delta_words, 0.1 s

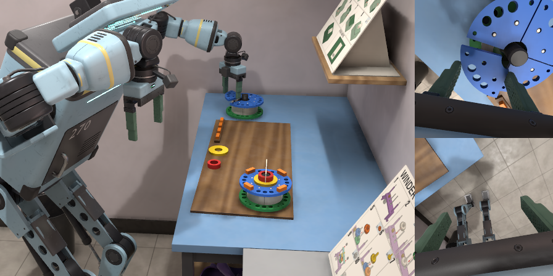R -147 527 1210, 0 100 0, -42 0 -91, 110. L 101 755 2071, 0 100 0, 62 0 -79, 69. Base. Camera 841, 0 42 91, 100 0 0

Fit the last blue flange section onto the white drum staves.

R right 0 L right 4 down 4 tipnear 1 cw 2 close 5 B500500500
